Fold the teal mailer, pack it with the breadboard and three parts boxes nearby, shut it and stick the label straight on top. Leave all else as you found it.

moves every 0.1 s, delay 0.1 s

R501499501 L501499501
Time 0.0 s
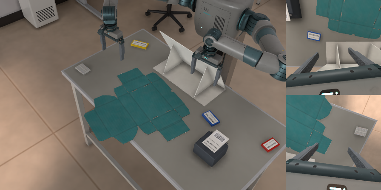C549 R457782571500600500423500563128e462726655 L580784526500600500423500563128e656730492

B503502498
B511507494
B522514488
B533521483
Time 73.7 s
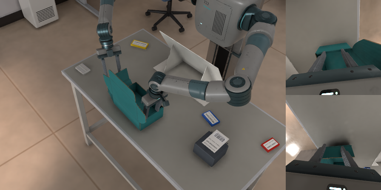C549 R459800543514590458595500532064e456720654 L510805483491599511422500437066e593719445

R534491465503521500500
R534500466503520499500
R532508469503520498500
R526514477503521494500
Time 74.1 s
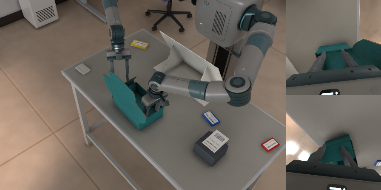C549 R470798532504591459600500510064e454719643 L510805483491599511422500437066e593719445

R520518485503520490500
R514518490502515484500
R510516493500509480500e502513496
R506512495500505484500
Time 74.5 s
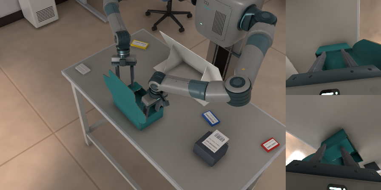C549 R476803528507592461599488489063e454723635 L510805483491599511422500437066e593719445

hold
R502503498499501496500
hold
hold
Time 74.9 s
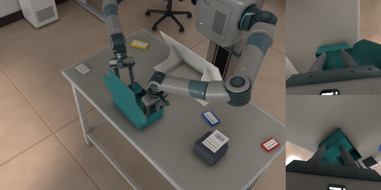C549 R478805527516590460596477487064e454725635 L510805483491599511422500437066e593719445

hold
R501501498499500507500
R501501496499499514500
R501500493499497519500
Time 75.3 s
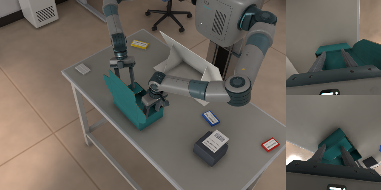C549 R478805527513590459597480487064e454725635 L510805483491599511422500437066e593719445

R501500492501494519500
R501502493507493516500
R500503496514493513500
R500505497519494511500e501483448
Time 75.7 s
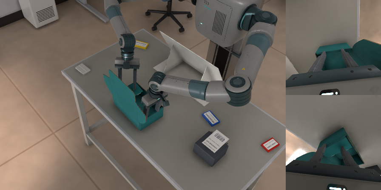C549 R478805525498593462600500493064e454724630 L510805483491599511422500437066e593719445

R499505499521494510500
R499505499520493511500
R499506500517491512500
R499507500515489514500
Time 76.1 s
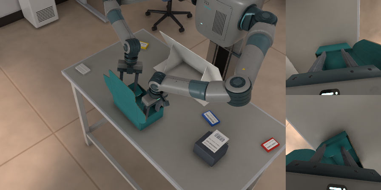C549 R478806525488598482599512501064e455719614 L510805483491599511422500437066e593719445

R499507501512488515500
R499507502509488517500
R498506502505488518500
R498505502502486516500
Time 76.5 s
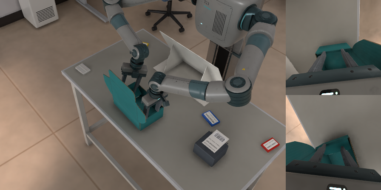C549 R478807525472596492595529515064e458716601 L510805483491599511422500437066e593719445

R498503501501484512500
R498503500501481508500e500494499
R499503499501479504497
R500505498502478501497
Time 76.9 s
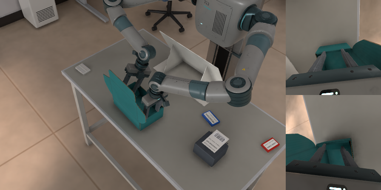C549 R478808525461591486585541532063e459716598 L510805483491599511422500437066e593719445

R502507497503477498497
R502509495505478495500
R501512494507480492483
R500518494509486488500
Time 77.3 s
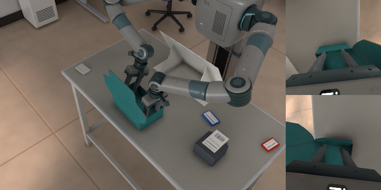C549 R479810523468593481576537553044e458714600 L510805483491599511422500437066e593719445

R500523495511492484485
R500527494513498482500
R500526494514501482494
R500524495512502485500
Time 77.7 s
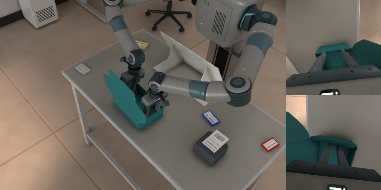C549 R479817521485599491576517563019e458715599 L510805483491599511422500437066e593719445

R500520497510502489500e508512480
R497513502507502494500 L502519499
R494507507 L502520499
R491504513 L502522499
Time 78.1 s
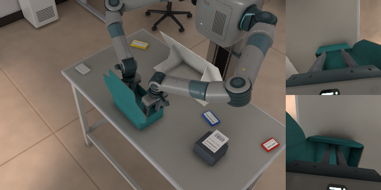C549 R480823520497600502578501563020e461719593 L510805483491599511422500437066e593719445

R487503516 L502524500
R484504519502501501500
R483505520
R487504515503500502500
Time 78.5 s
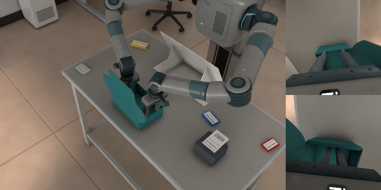C549 R478823523498600502578500562020e460719595 L510805483490599512422500437065e593719445

hold
hold
hold
R495501505
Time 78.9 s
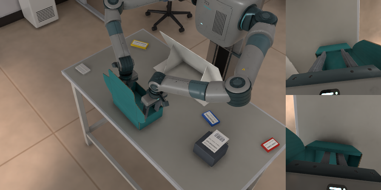C549 R476823526497600503578500563020e459719597 L510805483490599512422500438065e593719445

R494501506
R494501507
hold
hold
R497501502501498504500
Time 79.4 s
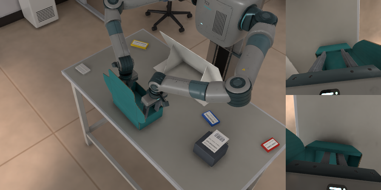C549 R476823526497600503578500563020e459718597 L510805483490599512422500438065e593719445

R500499499500496507508
R500496497496496512500 L505523497
R500494496492496514515 L505522498
R499491496488496516500 L505521498
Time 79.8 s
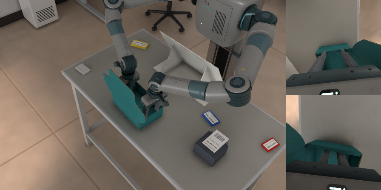C549 R476822525489599500576508565035e459717596 L510805483491599512422500438065e593719445

R497489496486497517515 L504519498
R496485495485498517500 L504518499
R495483495485500517517 L504517499
R494479494485501517500e498498506
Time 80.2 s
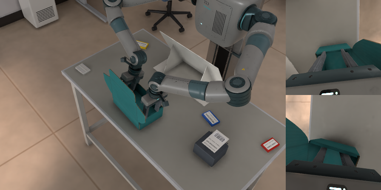C549 R475819524471594484570532564064e458716599 L510805483491599512422500438065e593719445

R494478494485502517515
R493476495486504515500
R494478497488508512500
R493484501491512506500
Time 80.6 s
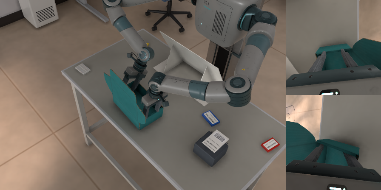C549 R473812522454584471564554555083e458716601 L510805483491599511422500438065e593719445

R493492505495516500500
R490498509497517496500
R489502511498515496500
R489507511499511497500
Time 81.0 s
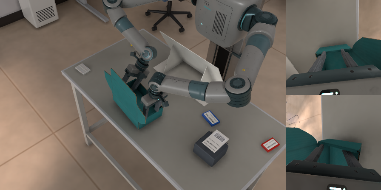C549 R473809522450582472570557542081e458718600 L509805483490599512421500439065e593719445

R489510510500508499500
R490513508501506500503
R490514506e502507496
R491514505
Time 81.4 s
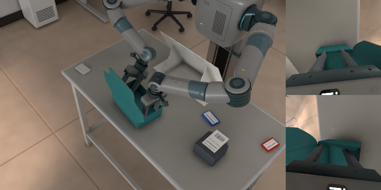C549 R472812523451583473573556539082e458720602 L509805484489599513422500438064e593719445

R492514504
R493511503
hold
hold
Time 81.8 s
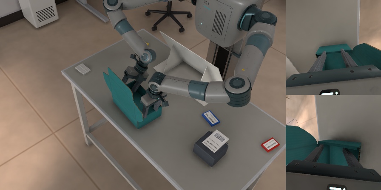C549 R472814523450582474573557538083e458722601 L509805484489599513422500437064e593720445

hold
hold
hold
R497502503503498502500 L507516496
R500498503504493505500 L505516497
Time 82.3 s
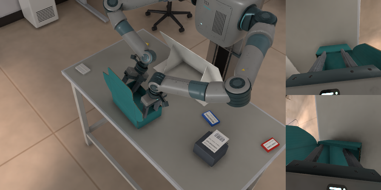C549 R471815523449582474573557537083e459722600 L509805484489599514422500437064e593720445

R500486502503490506500 L504516498
R501474502501490506500 L503516499
R501476502 L502516501
R500485501
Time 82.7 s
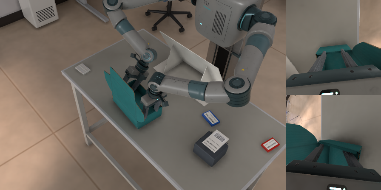C549 R471812524447579471565561545084e458720600 L509805484491599512422500437064e593720445

hold
R500498499501499500500
hold
hold
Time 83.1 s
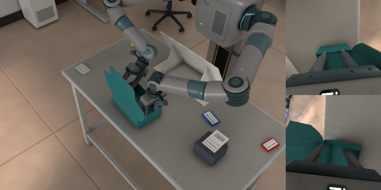C549 R471808524446578469563562547084e458717602 L509805484491599512422500437064e592719446

R500500500500500500500
hold
R500501500500501500500
R499501502499505498500
R497501504499510495500e500499500
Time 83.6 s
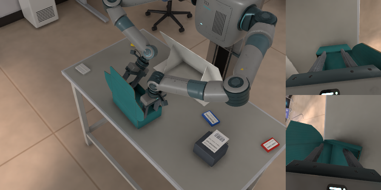C549 R471808524446579469563562547084e458717602 L509805484491599512422500437064e592719446

R496501506499514493500
R495501506499515492500
R496503506499511494500
R496506505
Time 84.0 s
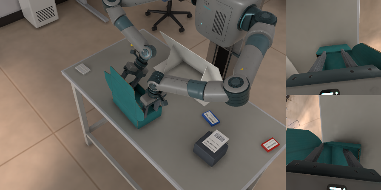C549 R470808526448582476574557536084e457717602 L509805484491599512422500437064e592719446

R497510505
R497513503
R498516503
R498517502
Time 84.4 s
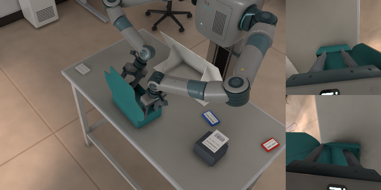C549 R470810526449583477576556533083e457718603 L509805484491599512422500437064e592719446

R498517501
R498519501
R498519501
hold
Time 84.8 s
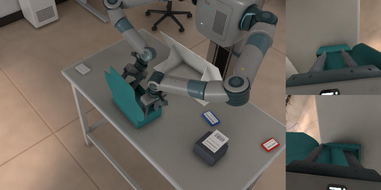C549 R470812526446581475574559532085e458721602 L509805484491599512422500437064e591720446

hold
hold
R499517502
hold
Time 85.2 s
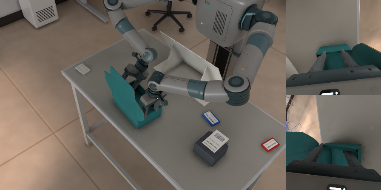C549 R470812526444579475573561532086e458722602 L509805484491599512422500437064e591720446

hold
R500507501 L503507499
R501497499504499493497 L503498500
R504490499505499491500 L501486502498502499500
R507484500506498488497e496477507 L499475503497504499500
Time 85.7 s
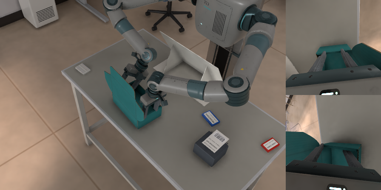C549 R470811526446581476574559533083e458722602 L509805484491599512422501437064e591720446

R511481503507497485500e496474509 L499475505
R513481506508497482496e496474511 L500482505
R513482507509497480500e496476512
R511482505510498479496 Le496497502
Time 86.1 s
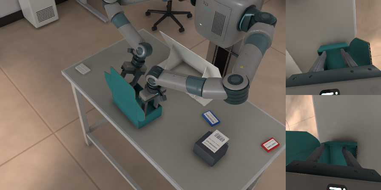C549 R473806527461590482582543539077e457714604 L508799485492599510420500440064e591715446

R509481504510498479500 L500500500
R508480503509498480500
R507485503506498485500
hold
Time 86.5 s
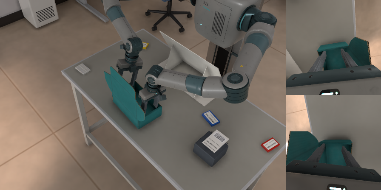C549 R475800528483598492588519544073e456707608 L508798485492599510420500440064e590714446

hold
R501499501501500499500
hold
hold
